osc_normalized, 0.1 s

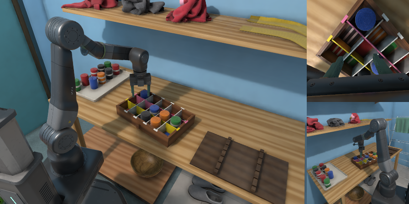R 448 -255 130, -1 0 -100, 34 -94 0, 74. Base. Camera -441 -540 768, 78 19 -60, 24 -97 1

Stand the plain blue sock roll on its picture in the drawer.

[0.059, 0.135, 0.003, 0.000, 0.000, 0.000, -0.34, 0.000, 0.000, 0.000]
